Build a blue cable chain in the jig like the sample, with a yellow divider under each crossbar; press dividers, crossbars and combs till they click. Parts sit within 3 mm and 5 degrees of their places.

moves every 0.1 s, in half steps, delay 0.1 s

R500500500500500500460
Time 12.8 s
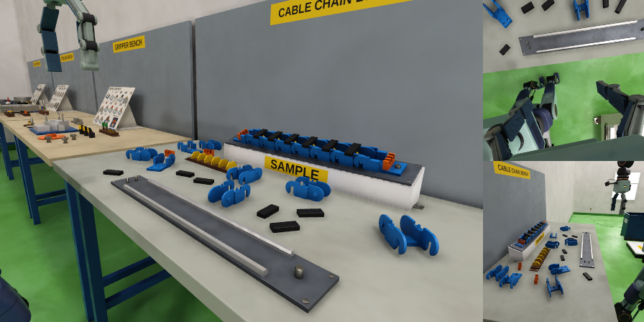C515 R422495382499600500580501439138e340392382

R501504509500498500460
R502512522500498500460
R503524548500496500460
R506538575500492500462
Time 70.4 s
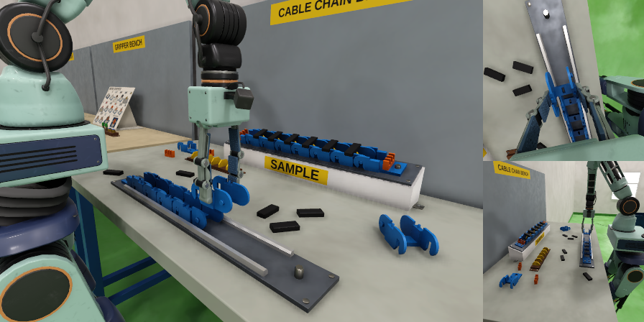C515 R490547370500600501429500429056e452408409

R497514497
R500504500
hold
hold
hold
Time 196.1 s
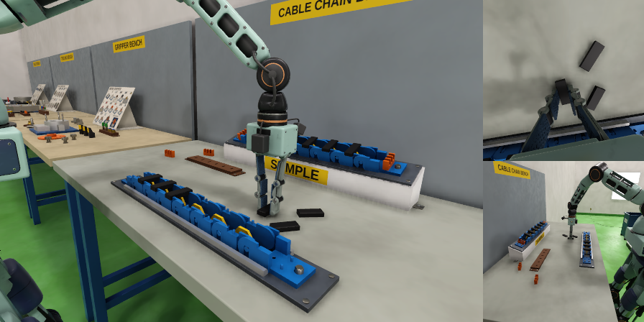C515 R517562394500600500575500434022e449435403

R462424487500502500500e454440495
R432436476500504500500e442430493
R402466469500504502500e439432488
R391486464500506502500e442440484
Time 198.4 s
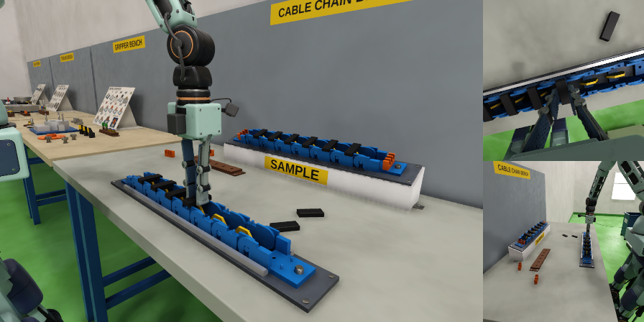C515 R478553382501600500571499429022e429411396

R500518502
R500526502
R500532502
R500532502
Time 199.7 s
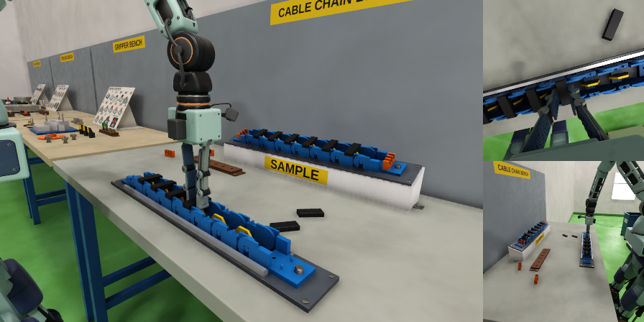C515 R478556382500600500571500429021e430412395

hold
R500498500
hold
hold
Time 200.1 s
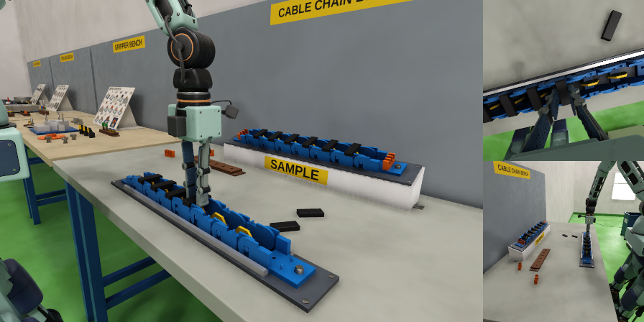C515 R478554382500600500571500429021e429412395

R500500500
hold
hold
R500506500
R500512500498500500512
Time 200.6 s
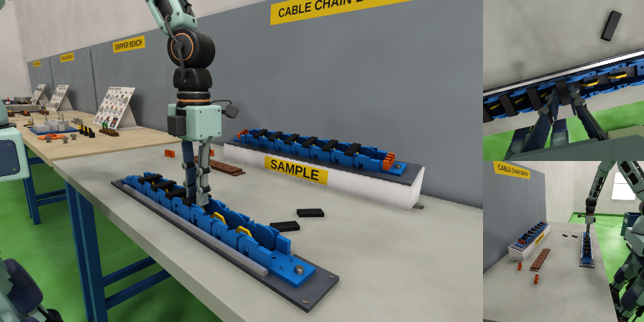C515 R478554382500600500571500429021e429412395

R500510500
R500502500500500500500
hold
hold
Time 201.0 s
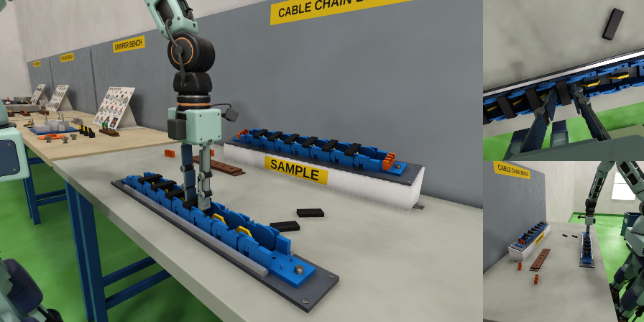C515 R478556382500600500571500429034e430413396

hold
R500482500
R508464502500502500505
R541462508500514500500
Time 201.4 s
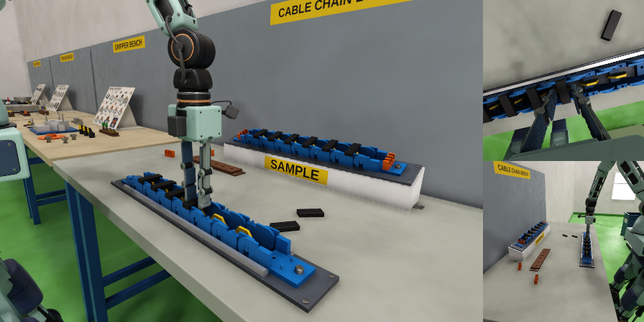C515 R478553382500600500571500429034e429412396

R581470515500526500500
R604486520500534502500
R614498522500536502500
R616504521500536500500
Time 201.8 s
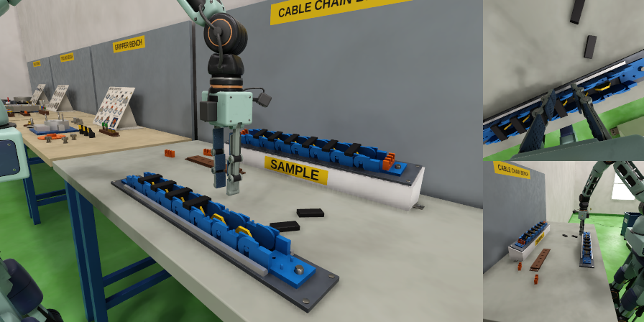C515 R496548385499600500555500416039e432416400

R616504521500536498500e558572524
R618504521500538498500e558578517
R614506522500536498500e558582505
R612508520503536497500e559586493
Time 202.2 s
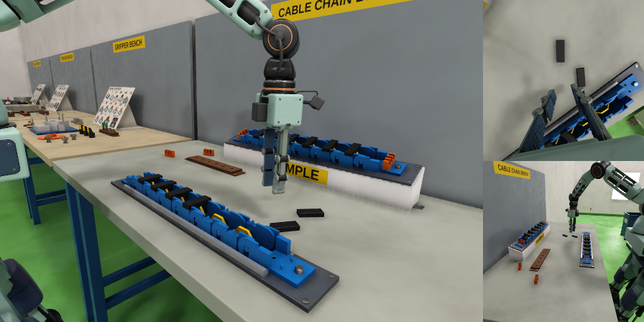C515 R525549390498600499526500403039e450437405

R601512517503532497500
R569518514500522498500
R537524507500512498500
R514516503
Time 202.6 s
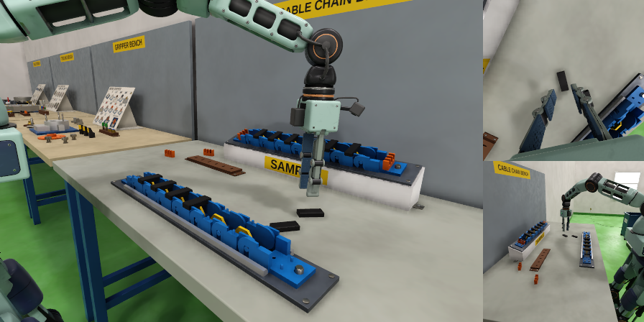C515 R540552393498600499509499400039e458451402

hold
R502498500
R502500500500500498500
hold
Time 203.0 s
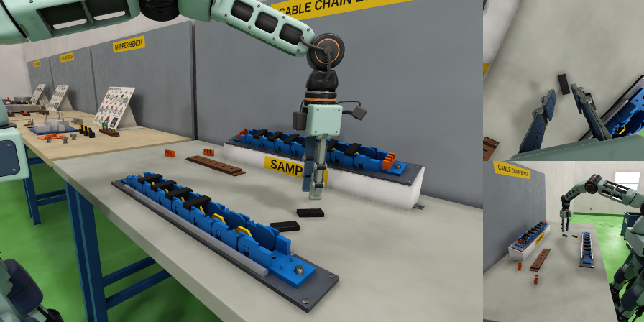C515 R541554393499600500508500400039e459453402

hold
hold
R500510498
R500524498
R500542498500502500500
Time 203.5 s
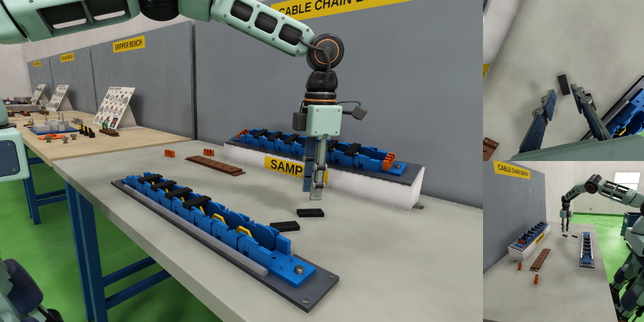C515 R541554393500600500508500400039e459454402

R502552499500502500492
R502544499
R500530498500500498500
R498512500
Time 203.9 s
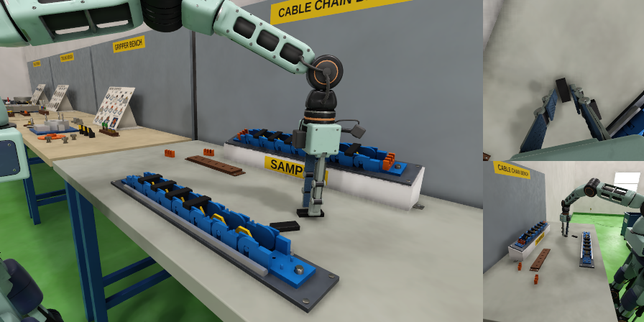C515 R542564393499600500507500400031e461459401

R498504500
hold
R500500500500500500469
hold
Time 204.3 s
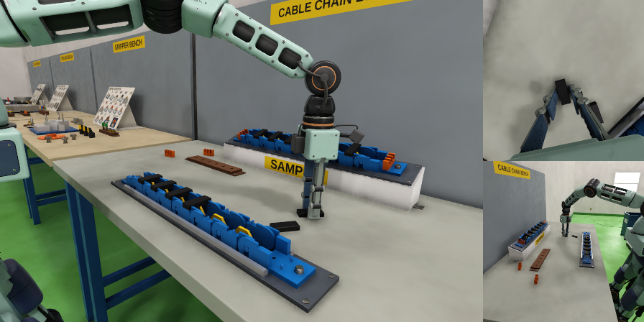C515 R542566393500600500507500400031e461459401

hold
hold
hold
hold
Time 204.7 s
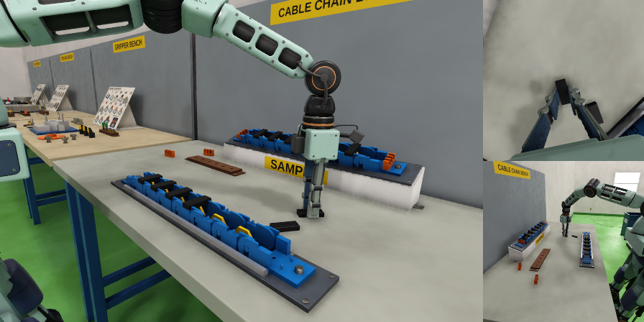C515 R542566393500600500507500400022e461459401

hold
hold
R498482500
R491464496500496500500
R463454481500484500500
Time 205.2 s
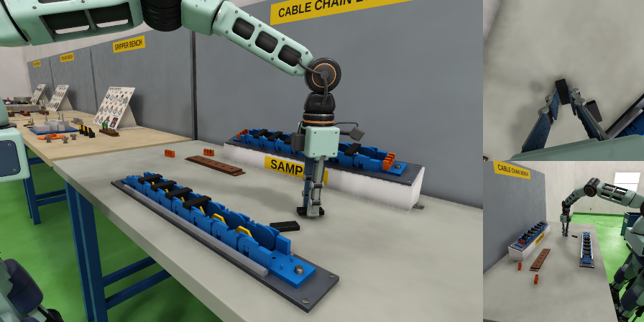C515 R541563392501600500508500400022e461458402

R430452467500472502500
R409458460500466502500e450404505
R401464457500462502500e447408498
R398468454498460501500
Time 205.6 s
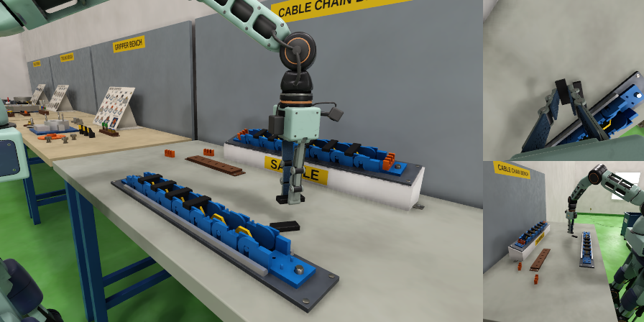C515 R525554386501600501529500404022e453440402

R398468452498458501500
R398470452499460504500
R402474455499462504500
R411494459498464501500
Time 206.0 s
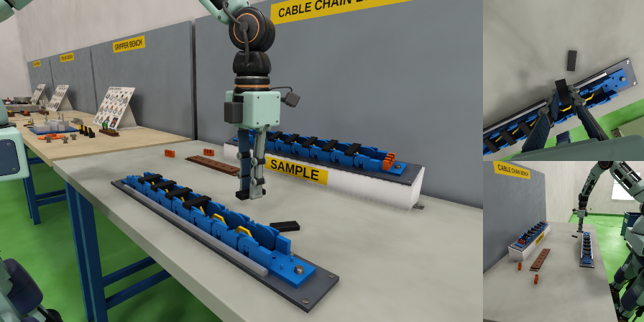C515 R503547376501600501557500418022e440421397

R428518465498470501500
R459530480500484502500
R486528491500494502500
R497518497
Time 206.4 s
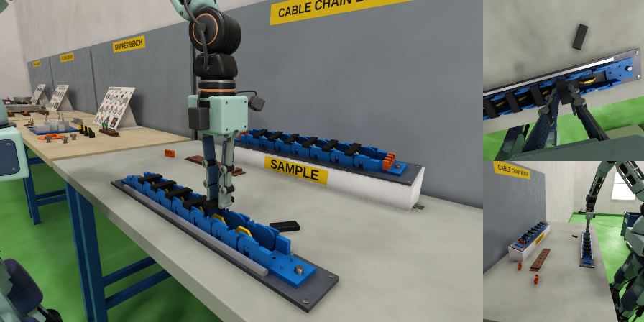C515 R490551370500600500571500429022e436414390

R500506500
hold
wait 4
R500502502
R500506502
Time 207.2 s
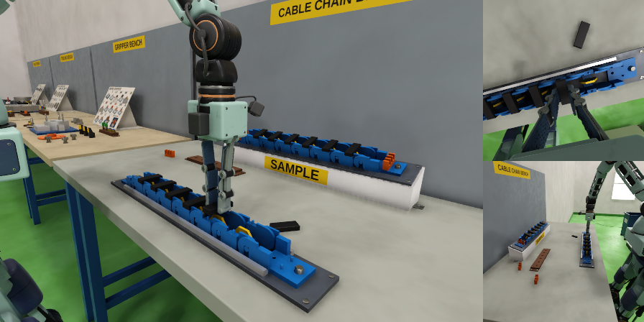C515 R490552370500600500571500429022e436415390

R500510502e505506505
R500510500e507508506
R502508499e506506501
R503506495e505504497
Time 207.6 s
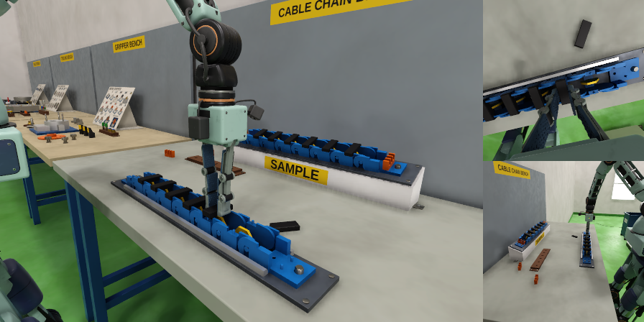C515 R490553370500600500571500429022e437416391

R503510497e506506499
R500516500e508506502
R500516502e508508500
R500520502e511510498
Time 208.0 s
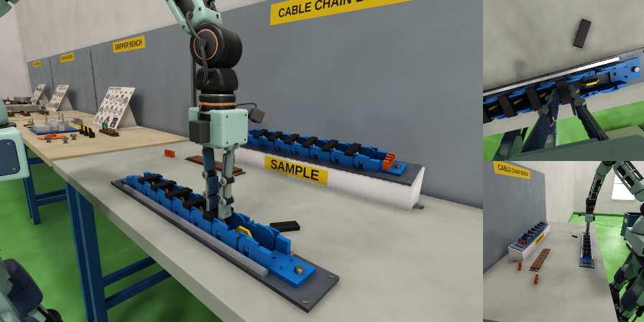C515 R490555370500600500571500429022e438417391

R500522502e510512500
R500518502e508508502
R500506502
R500494502
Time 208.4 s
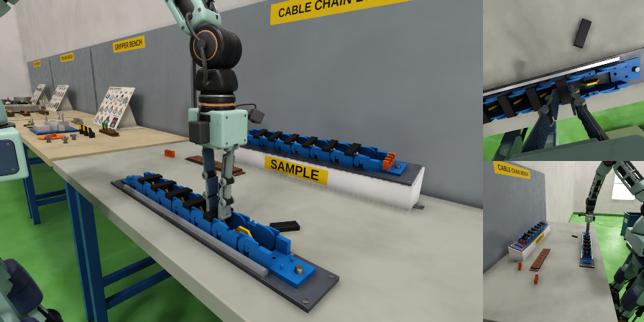C515 R490555370500600500571500429022e438417391

R500492502
hold
R500496500
hold
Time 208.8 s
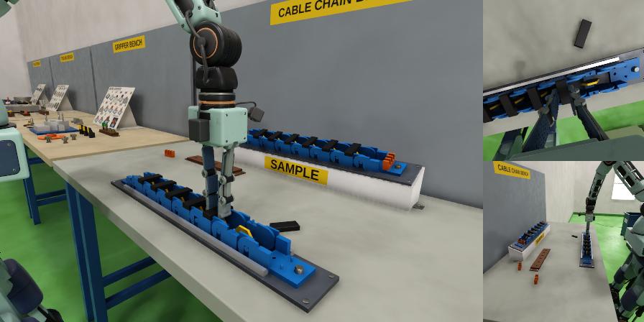C515 R490554370500600500571500429022e437416391

hold
hold
R500504500
R500508500502500500512
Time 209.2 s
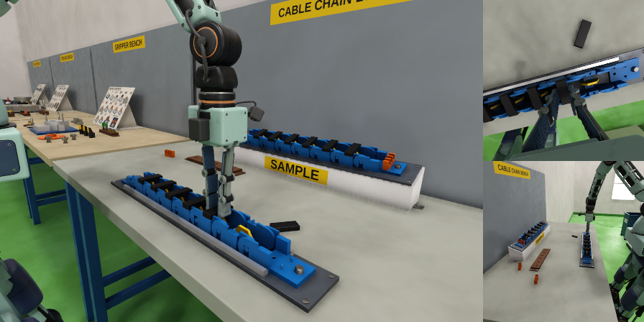C515 R490554370500600500571500429022e437416391

hold
R500500500500500500500
hold
hold
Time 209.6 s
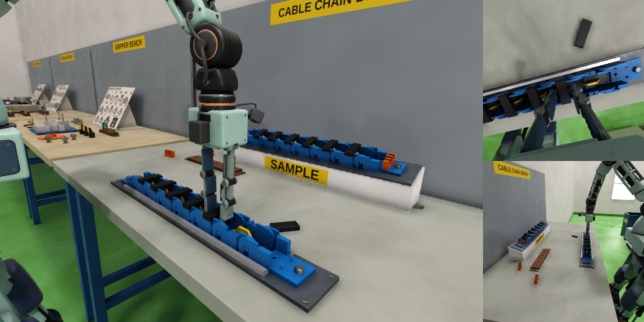C515 R490555370500600501571501429034e438417390

hold
R500484500
R508466502500504500505
R539464509500518500500
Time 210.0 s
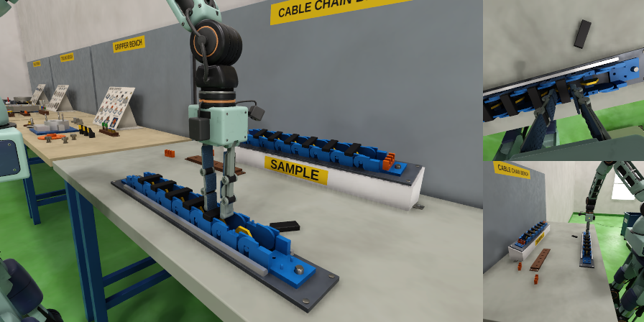C515 R490553370500600501570500429034e437416391

R574474515500536500500
R598488519500548502500
R602500520500550502500e550566534
R598510519500548500500e551570528
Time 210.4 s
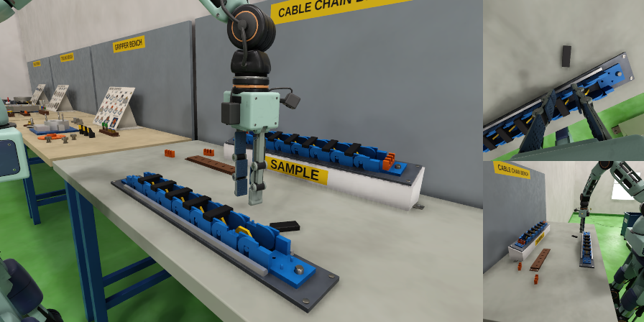C515 R507548373499600500548501412039e441421395

R592516519500544498500e549568518
R563524513500530498500e535552508
R530528505500514498500
R510518502
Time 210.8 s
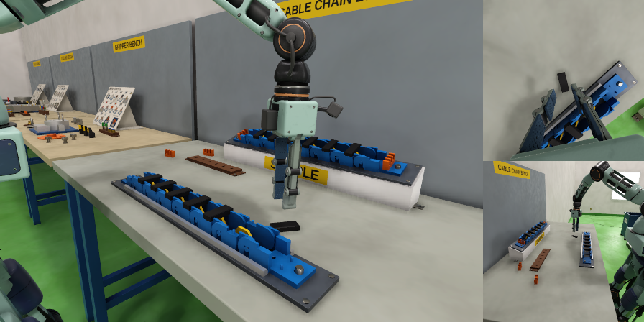C515 R524553376499600500522500402039e452437399

hold
R500500500500500498500
hold
hold
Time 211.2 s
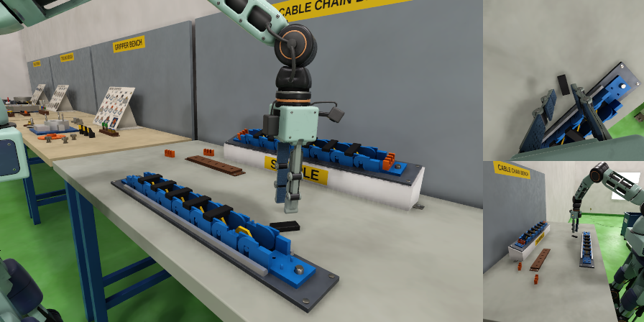C515 R524553376500600500521500402039e452437399

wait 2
R500510498
R500524498
R500542498
R500554500500502500492
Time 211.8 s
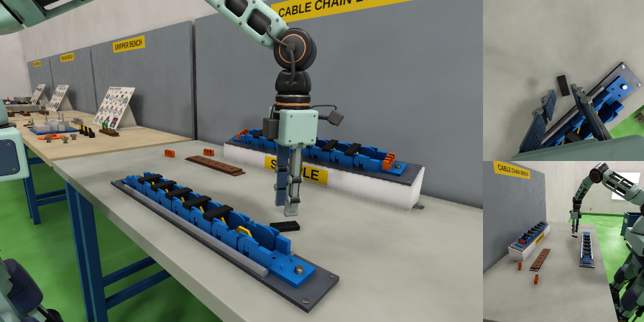C515 R524556376500600500522500402039e453438399

R500546500
R500528498
R500512500
hold
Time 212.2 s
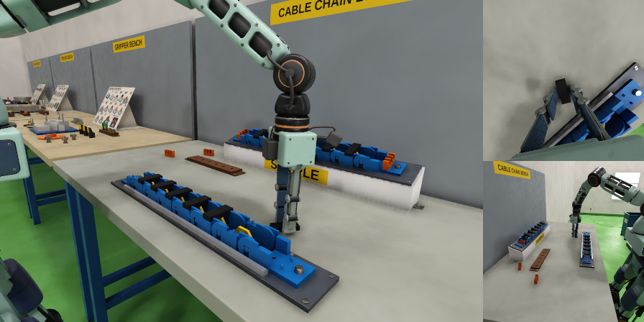C515 R524565376500600500521500402031e456443399

hold
R500500500500500500469
hold
hold
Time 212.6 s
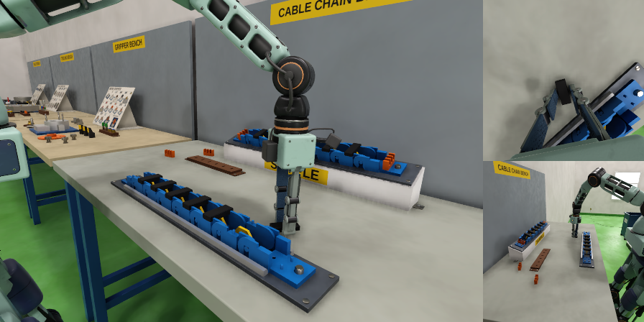C515 R524566376500600500521500402029e456444399

hold
hold
hold
hold
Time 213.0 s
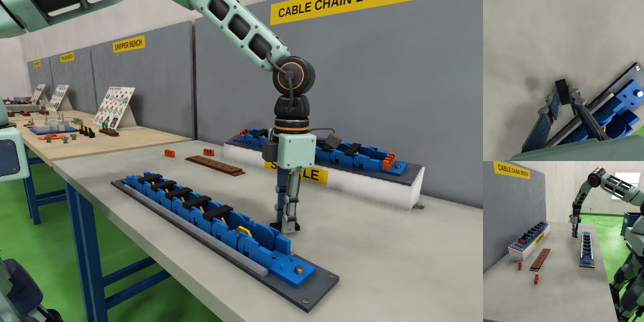C515 R524566376500600500521500402022e456444399

hold
R500486500
R498468500500498500500
R493442494500494500500
R483426486500488500500
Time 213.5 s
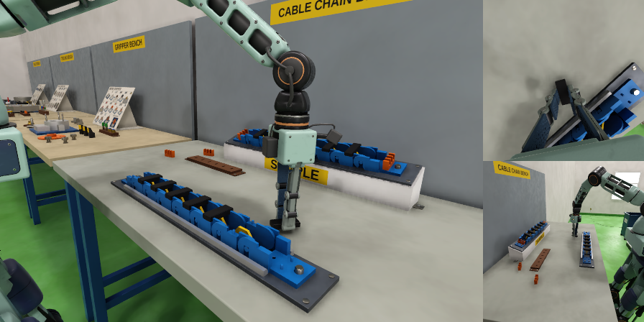C515 R524562376500600500521500402022e455441399

R464436469500474500500e468444486
R447458453500460502500
R437478444500452502500
R434492441500450502500
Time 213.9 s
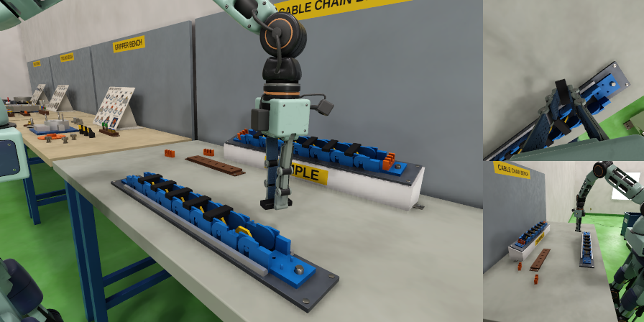C515 R517549370500600500539500408022e448429395

R441504451500458502500
R455510463498466501500
R472516477498478501500
R486518489500490500500
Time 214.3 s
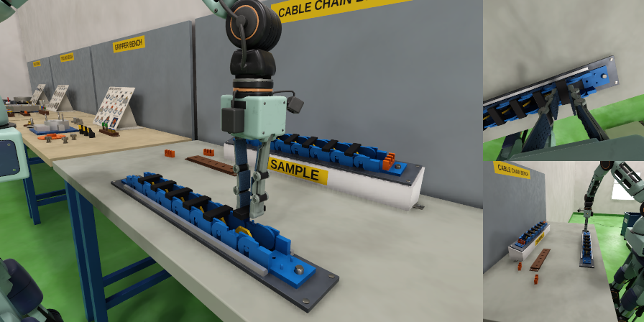C515 R504549359500600500567500426022e444421387

R495512495500496500500
hold
hold
hold
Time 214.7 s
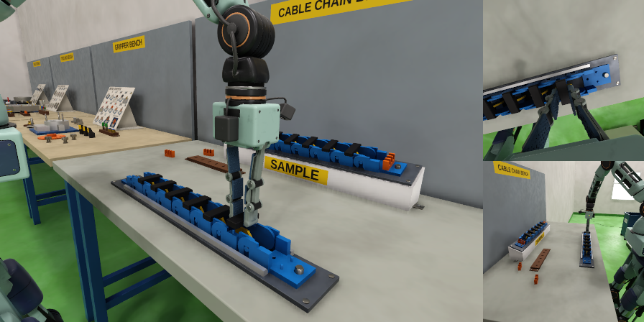C515 R502552358500600500570500429022e444421386

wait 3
R502502500
R504506501
R502510500
R500512500
R498508501
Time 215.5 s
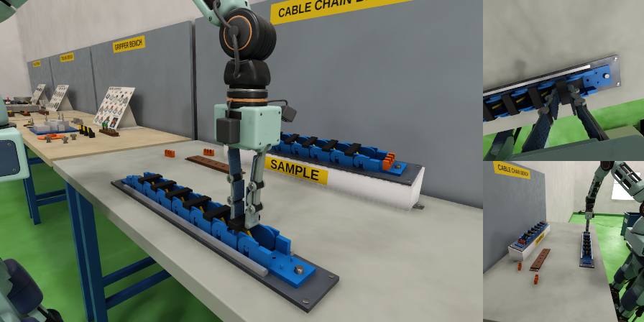C515 R502553358500600500570500429022e445422386

R497506503
R498512501
R498516500
R500524500
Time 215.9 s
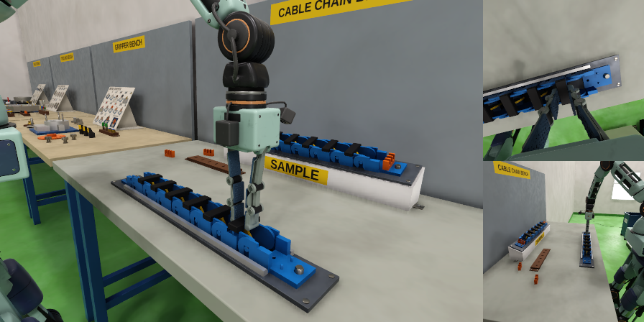C515 R502554358500600499570499429022e445422386

R500532500
R500532500
R500528500
R500504500
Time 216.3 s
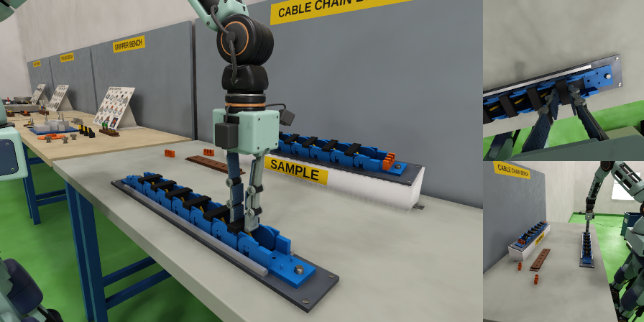C515 R502556358500600500570500429022e447423385

R500490500
R500488500
hold
hold
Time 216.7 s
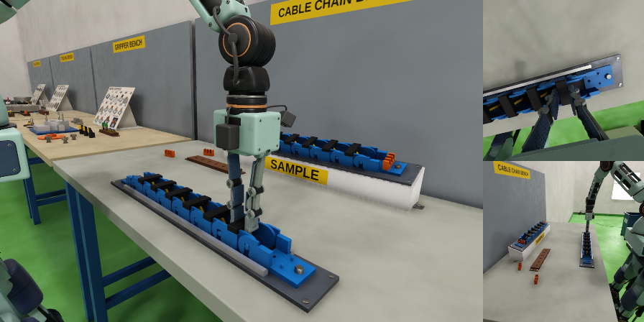C515 R502555358500600500570500429021e446422385

hold
hold
R500504502e505506505
R500508502502500500512e507508506
R500506500e504506501
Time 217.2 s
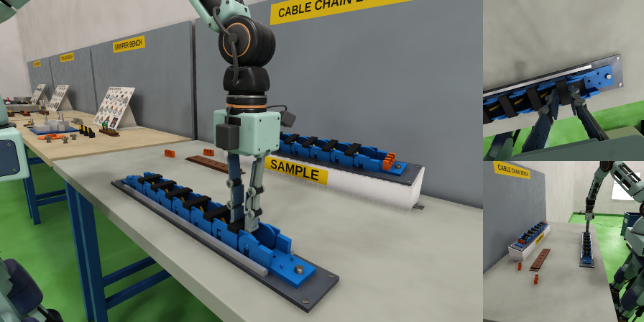C515 R502555358500600500570500429021e446423386

Re502502499
hold
R500502500
hold
